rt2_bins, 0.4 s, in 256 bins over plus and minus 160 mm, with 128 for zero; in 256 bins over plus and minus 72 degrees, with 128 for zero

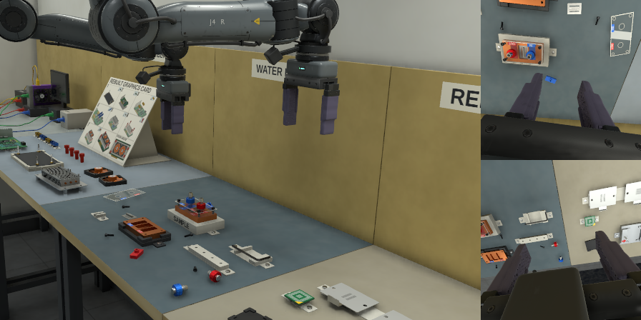R 470 -334 314, 0 0 -100, 0 -100 0, 94. L 425 113 233, 0 0 -100, 10 100 0, 50. Base. Camera -278 -1084 505, 59 76 -25, 79 -61 3

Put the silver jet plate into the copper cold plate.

0 128 128 128 128 128 128 0 65 111 100 128 128 123 118 128 128 128
